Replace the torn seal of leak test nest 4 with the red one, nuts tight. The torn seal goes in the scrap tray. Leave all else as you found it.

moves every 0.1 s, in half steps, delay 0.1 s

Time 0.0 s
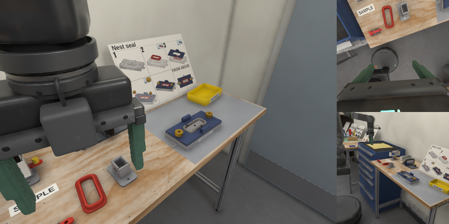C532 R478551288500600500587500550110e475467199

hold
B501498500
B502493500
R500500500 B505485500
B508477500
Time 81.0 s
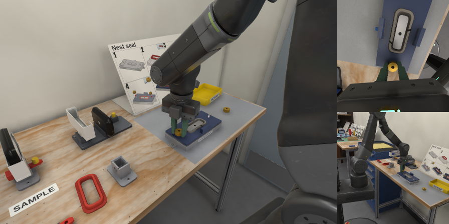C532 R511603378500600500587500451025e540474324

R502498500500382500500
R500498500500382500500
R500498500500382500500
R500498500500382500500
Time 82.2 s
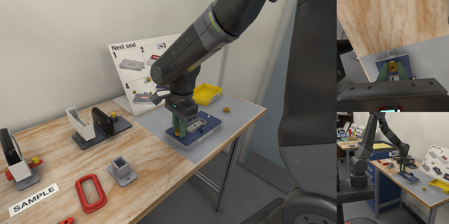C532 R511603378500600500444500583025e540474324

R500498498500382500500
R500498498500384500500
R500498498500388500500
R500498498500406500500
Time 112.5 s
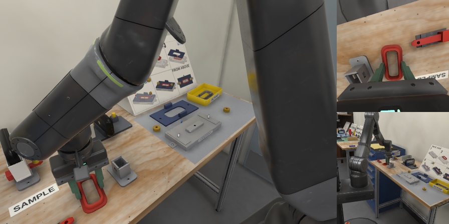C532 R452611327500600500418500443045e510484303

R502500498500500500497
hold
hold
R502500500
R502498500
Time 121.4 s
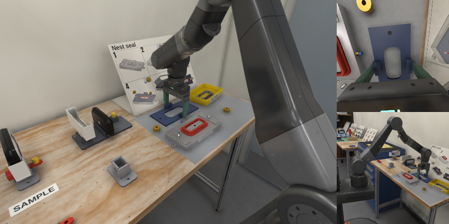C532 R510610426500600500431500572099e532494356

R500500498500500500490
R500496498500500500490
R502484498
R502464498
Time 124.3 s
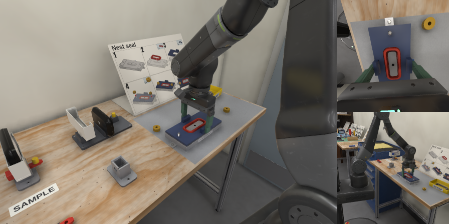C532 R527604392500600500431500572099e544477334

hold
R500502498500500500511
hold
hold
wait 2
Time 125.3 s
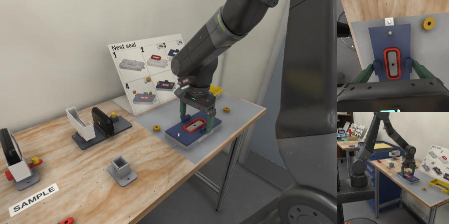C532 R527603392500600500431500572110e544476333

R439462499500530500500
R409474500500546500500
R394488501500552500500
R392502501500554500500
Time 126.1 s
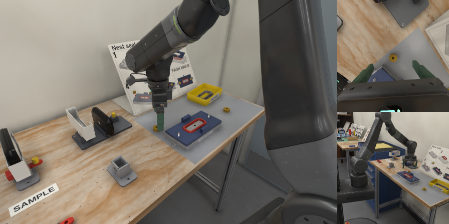C532 R493600393501600500485500599110e530481333

R498518498
R502502498500504500500
hold
hold
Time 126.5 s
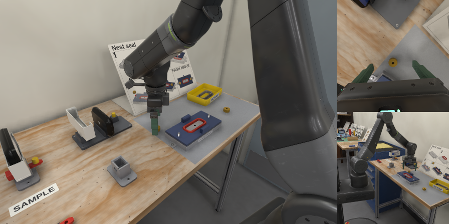C532 R491604393501600500503500600110e527483335

R502512498500500502460
R502522498500500500460
R502528498500498500460
R500528498
R502518500502500500460
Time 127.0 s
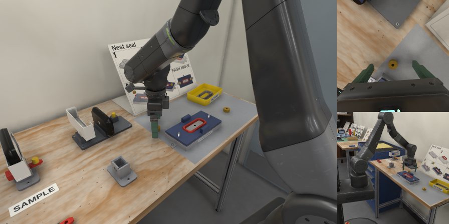C532 R491609393501600500502500600099e525485337

R502504500502502500462
hold
hold
hold
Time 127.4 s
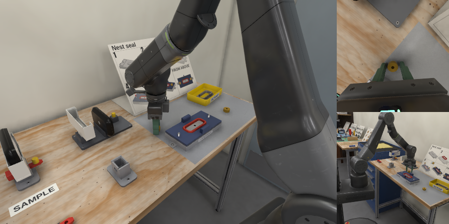C532 R491611393500600500503500600040e524486338

hold
R500498498500498500460
hold
R500500498500500500500
hold
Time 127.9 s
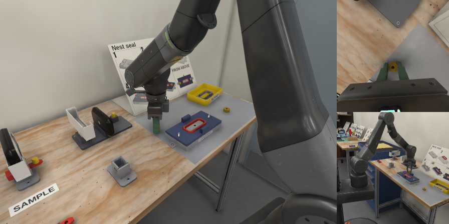C532 R491611393500600500502500600025e524486338

R502492498500482500500
R502482498500450500500
R502464498500426500500
R507446495500416500500
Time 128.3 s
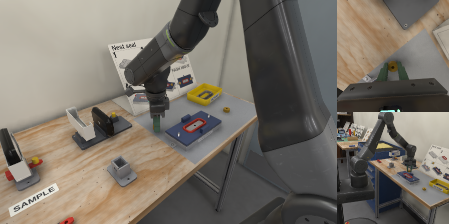C532 R491609393500600500477500597025e525485337

R519440487500410500500
R533452476500406500500
R545470465498404500500
R552488461498404500500
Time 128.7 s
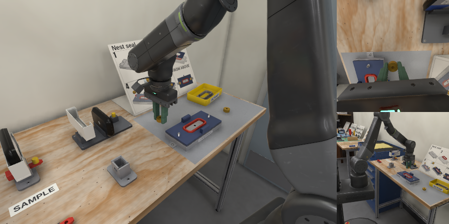C532 R496598389500600501420500560025e532479330

R555498457500406500500
R555500457500408500500
R548506462500412500500
R535516474500418500500
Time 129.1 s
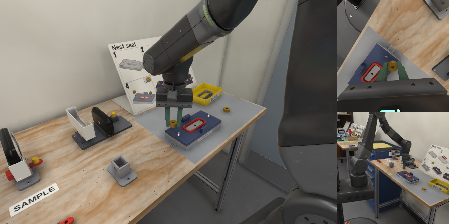C532 R508597380500600500400500494025e540474324

R521516486500438500500
R507508493500470500500
hold
hold
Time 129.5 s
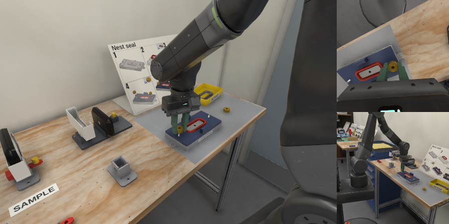C532 R511600378500600500409500459025e542473322

hold
R502502500
R502504500
R502508498
R500508498
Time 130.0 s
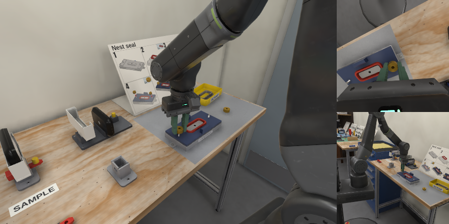C532 R511601378500600500409500459025e541474323

R500508498
R500508498
hold
hold
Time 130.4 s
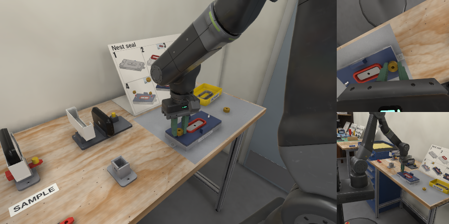C532 R511603378500600500409500459025e540474324

R500502500500546500500
R500502500500594500500
R500502500500614500500
R500502498500618500500
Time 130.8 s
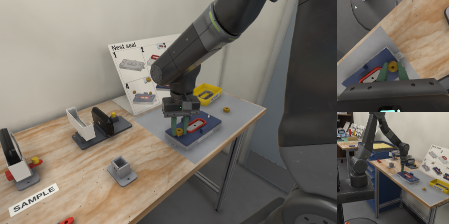C532 R511603378500600500400500492025e540474324

R500502498500618500500
R500502498500618500500
R502502498500620500500
R502502498500620500500
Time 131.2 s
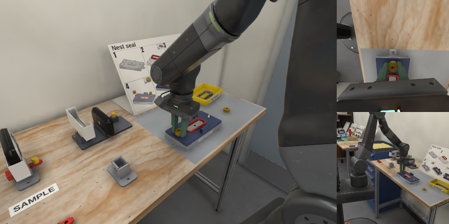C532 R511603378500600500430500572025e540474324

R502502498500618500500
R500502498500618500500
R500502498500620500500
R500502498500620500500
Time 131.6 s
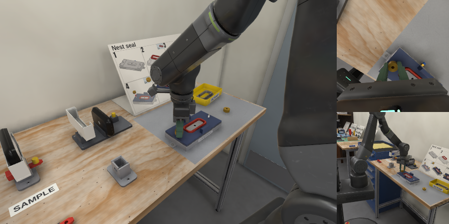C532 R511603378500600500512500599025e540474324

R502502498500618500500
R502502498500618500500
R502500498500620500500
R500500498500620500500
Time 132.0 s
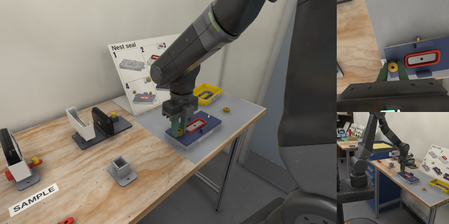C532 R511603378500600500579500562025e540474324

R500500498500618500500
R500500498500616500500
R500500498500618500500
R500500498500618500500
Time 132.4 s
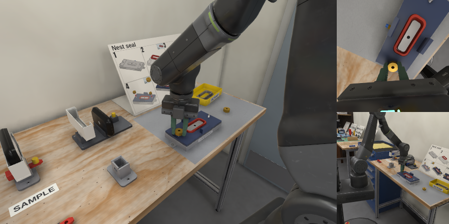C532 R511603378500600500594500467025e540474324

R500500498500618500500
R500500498500618500500
R500500498500618500500
R500500498500616500500
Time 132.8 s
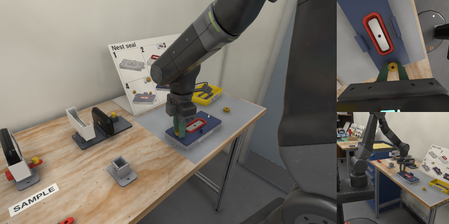C532 R511603378500600500533500406025e540474324

R500500498500614500500
R500500498500606500500
R500500498500566500500
hold
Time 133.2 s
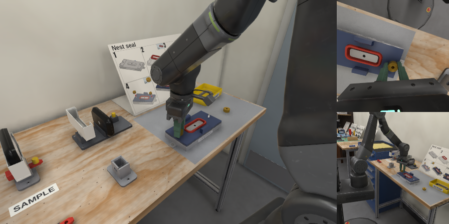C532 R511603378500600500451500413025e540474324

hold
R500500498500500500500
hold
R500500498500500500510
R500500498500500500509
hold
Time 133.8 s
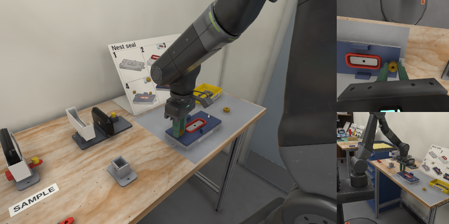C532 R511603378500600500442500418025e540474324

hold
R502500500500494500500
R502498500500468500500
R500498500500436500500
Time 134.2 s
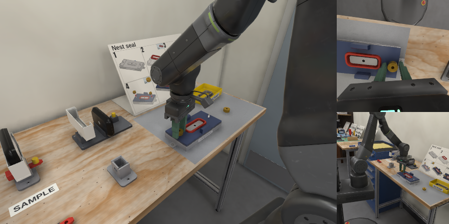C532 R511603378500600500447500415034e540474324

R500498498500408500500
R502500498500390500500
R502500498500384500500
R502498498500384500500
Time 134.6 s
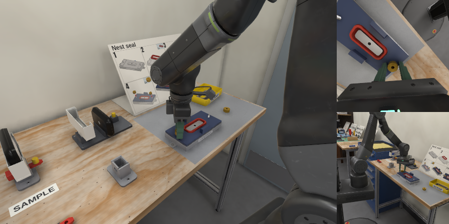C532 R511603378500600500516500401034e540474324

R500498498500382500500
R500498500500382500500
R500500500500382500500
R502500498500382500500
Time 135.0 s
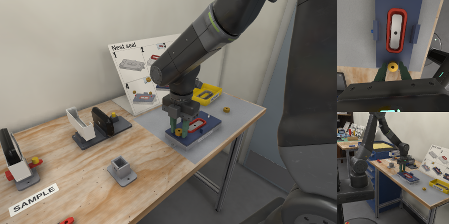C532 R511603378500600500587500450034e540474324

R502500498500384500500
R500498500500384500500
R500498500500382500500
R502498498500382500500
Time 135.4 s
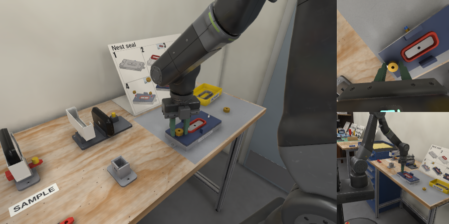C532 R511603378500600500593500536034e540474324

R502498498500382500500
R500500498500382500500
R500500500500382500500
R500498500500384500500
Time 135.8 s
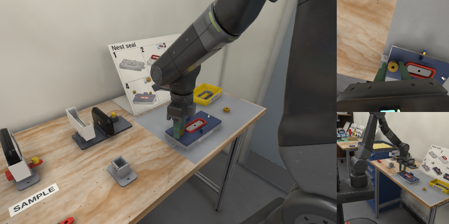C532 R511603378500600500530500595034e540474324

R502498498500384500500
R502500498500382500500
R502500498500382500500
R500498500500382500500
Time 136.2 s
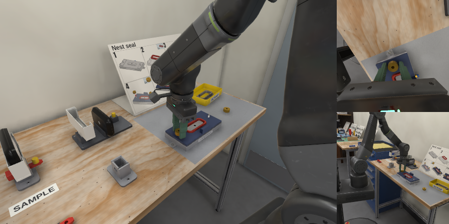C532 R511603378500600500455500589034e540474324

R500498498502382500500
R500500498502386500500
R502498498500400500500
R502498500500420500500
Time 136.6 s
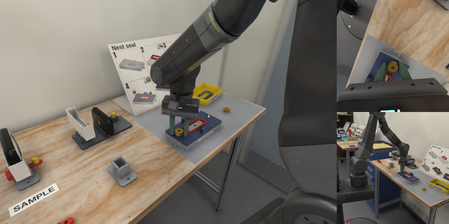C532 R511603377500600500402500521034e540474324

R500500500500454500500
R500500498500484500500
hold
hold
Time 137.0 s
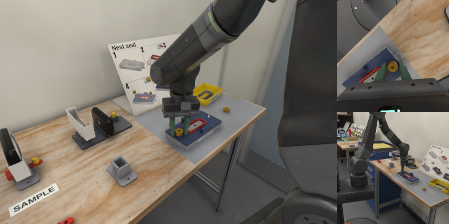C532 R511603378500600500401500483034e540474324

R502498500500502500466
hold
hold
R500500498
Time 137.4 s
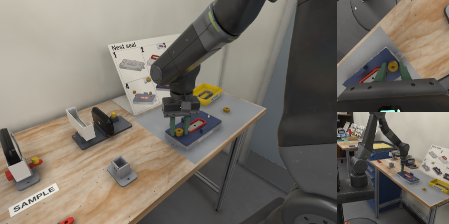C532 R511603378500600500401500483034e540474324

hold
hold
R500500498500504500500
R500500498500532500500
R500500498500564500500
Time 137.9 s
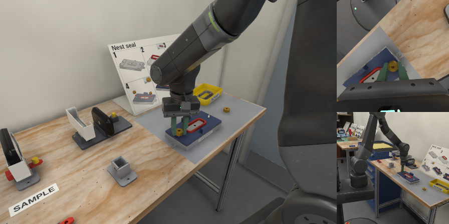C532 R511603378500600500401500485025e540474324

R500500498500592500500
R500500498500610500500
R500500498500616500500
R500500498500618500500
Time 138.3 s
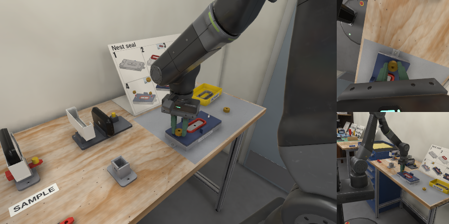C532 R511603378500600500412500547025e540474324

R500500498500618500500
R500500498500618500500
R500500498500618500500
R500500498500618500500
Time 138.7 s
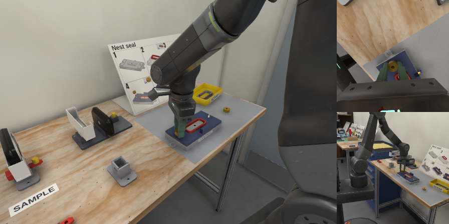C532 R511603378500600500481500598025e540474324

R500500498500616500500
R500500498500616500500
R500500498500618500500
R500500500500618500500
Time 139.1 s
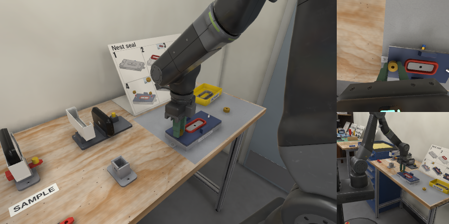C532 R511603378500600500556500583025e540474324

R500500500500618498500
R500500500500618498500
R500500500500618500500
R502500500500618500500
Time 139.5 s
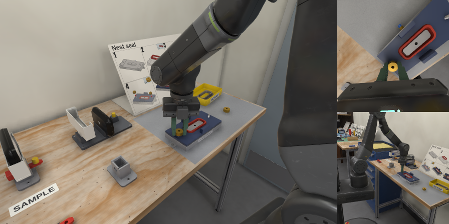C532 R511603378500600500600500497025e540474324

R502500498500618500500
R502500498500616500500
R502500498500616500500
R502500498500618500500
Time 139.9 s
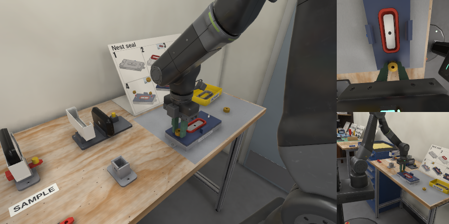C532 R511603378500600500561500421025e540474324

R502500498500618500500
R502500498500616500500
R502500498500602500500
R502500498500580500500
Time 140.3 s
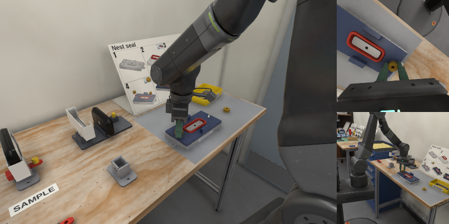C532 R511603378500600500488500401025e540474324

R502500498500546500500
hold
R502500498500502500500
hold
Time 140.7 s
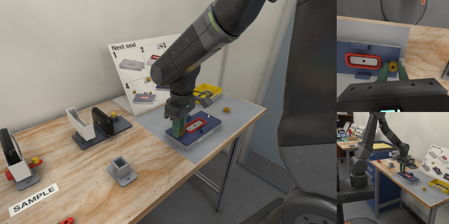C532 R511603378500600500442500418025e540474324

R502500498500500500510
R502500498500500500509
hold
hold
R500498500500494500500
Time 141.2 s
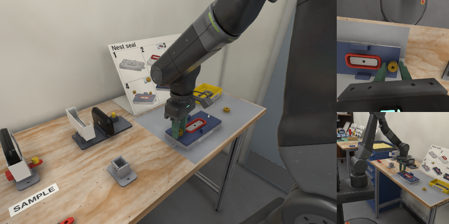C532 R511603378500600500442500419035e540474324

R500498500500466500500
R500498498500434500500
R500500498500408500500
R500500498500392500500
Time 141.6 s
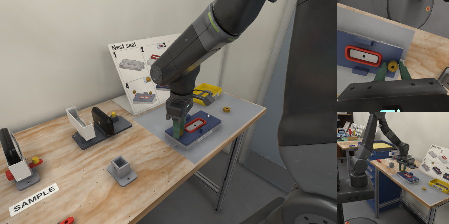C532 R511603378500600500457500410034e540474324

R502500500500384500500
R502498500500382500500
R500498498500382500500
R500498498500382500500
